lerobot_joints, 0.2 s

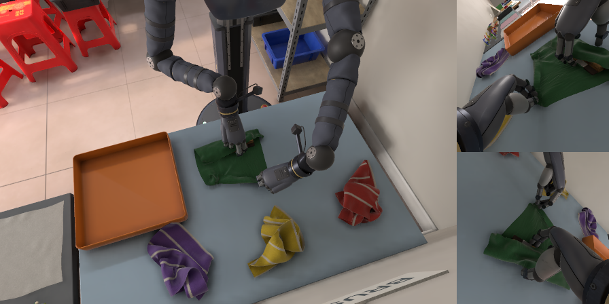R joints -5 17 -29 118 -4 -80 34, 391 -129 20, -13 0 -99, 99 -1 -13, 59, tips 15 9 124, 24 83 126, 7 83 126, -10 39 65, -22 40 59. L joints 59 -2 -78 33 102 -59 -68, 561 -71 22, -13 0 -99, -1 100 0, 0, tips 20 -53 122, 23 -69 125, 6 -55 124, -10 -43 56, -22 -42 50. Torso joints 765. Base. Camera 829 -262 847, -44 10 -89, 28 96 -3
{"right_j1.pos": -5.0, "right_j2.pos": 17.2, "right_j3.pos": -29.3, "right_j4.pos": 118.3, "right_j5.pos": -4.1, "right_j6.pos": -80.4, "right_j7.pos": 34.3, "right_grip.pos": 61, "right_thumb_x.pos": 15.3, "right_thumb_y.pos": 9.3, "right_thumb_z.pos": 124.4, "right_index_x.pos": 23.8, "right_index_y.pos": 82.9, "right_index_z.pos": 125.5, "right_middle_x.pos": 6.5, "right_middle_y.pos": 83.4, "right_middle_z.pos": 125.5, "right_ring_x.pos": -9.9, "right_ring_y.pos": 39.3, "right_ring_z.pos": 64.6, "right_little_x.pos": -21.7, "right_little_y.pos": 39.9, "right_little_z.pos": 58.7, "left_j1.pos": 59.4, "left_j2.pos": -2.2, "left_j3.pos": -77.9, "left_j4.pos": 32.7, "left_j5.pos": 101.6, "left_j6.pos": -58.7, "left_j7.pos": -68.0, "left_grip.pos": 0, "left_thumb_x.pos": 19.5, "left_thumb_y.pos": -53.2, "left_thumb_z.pos": 121.7, "left_index_x.pos": 23.2, "left_index_y.pos": -68.7, "left_index_z.pos": 124.8, "left_middle_x.pos": 5.8, "left_middle_y.pos": -54.5, "left_middle_z.pos": 124.4, "left_ring_x.pos": -10.4, "left_ring_y.pos": -42.6, "left_ring_z.pos": 55.5, "left_little_x.pos": -21.9, "left_little_y.pos": -41.8, "left_little_z.pos": 50.5, "t1.pos": 764.8, "forward.pos": 0.0, "left.pos": 0.0, "turn_left.pos": 0.0}

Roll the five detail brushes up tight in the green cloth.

{"right_j1.pos": -5.4, "right_j2.pos": 17.5, "right_j3.pos": -29.4, "right_j4.pos": 119.1, "right_j5.pos": -4.6, "right_j6.pos": -79.9, "right_j7.pos": 34.4, "right_grip.pos": 59, "right_thumb_x.pos": 15.1, "right_thumb_y.pos": 10.7, "right_thumb_z.pos": 124.4, "right_index_x.pos": 23.8, "right_index_y.pos": 82.4, "right_index_z.pos": 125.2, "right_middle_x.pos": 6.5, "right_middle_y.pos": 83.0, "right_middle_z.pos": 125.1, "right_ring_x.pos": -9.9, "right_ring_y.pos": 40.3, "right_ring_z.pos": 65.7, "right_little_x.pos": -21.1, "right_little_y.pos": 39.4, "right_little_z.pos": 59.2, "left_j1.pos": 59.3, "left_j2.pos": -2.2, "left_j3.pos": -77.9, "left_j4.pos": 32.8, "left_j5.pos": 101.6, "left_j6.pos": -58.7, "left_j7.pos": -68.0, "left_grip.pos": 0, "left_thumb_x.pos": 16.8, "left_thumb_y.pos": -60.2, "left_thumb_z.pos": 118.4, "left_index_x.pos": 22.8, "left_index_y.pos": -66.1, "left_index_z.pos": 124.0, "left_middle_x.pos": 5.4, "left_middle_y.pos": -49.9, "left_middle_z.pos": 121.8, "left_ring_x.pos": -10.7, "left_ring_y.pos": -42.7, "left_ring_z.pos": 55.5, "left_little_x.pos": -21.0, "left_little_y.pos": -41.0, "left_little_z.pos": 51.1, "t1.pos": 764.9, "forward.pos": 0.0, "left.pos": 0.0, "turn_left.pos": 0.0}
